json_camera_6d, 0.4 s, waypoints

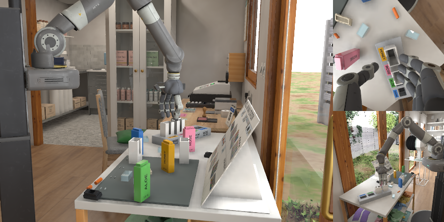R 27 17 1604, -3 98 20, -47 -19 86, 51, tips 0 -39 176, 30 36 178, 0 36 178, -30 37 178. Base. Camera 438, 1 -99 -17
{"arm": {"position": [0.027, 0.017, 1.604], "rotation": [-0.881, 0.063, -0.469, -0.472, -0.190, 0.861], "gripper": 0.051, "thumb": [0.000, -0.039, 0.176], "index": [0.030, 0.036, 0.178], "middle": [0.000, 0.036, 0.178], "ring": [-0.030, 0.037, 0.178]}, "base": [0.000, 0.000, 0.000]}

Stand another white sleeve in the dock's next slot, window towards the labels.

{"arm": {"position": [-0.012, 0.026, 1.524], "rotation": [-0.984, -0.052, 0.171, 0.178, -0.179, 0.968], "gripper": 0.052, "thumb": [0.000, -0.039, 0.176], "index": [0.030, 0.036, 0.178], "middle": [0.000, 0.036, 0.178], "ring": [-0.030, 0.037, 0.178]}, "base": [0.000, 0.000, 0.001]}
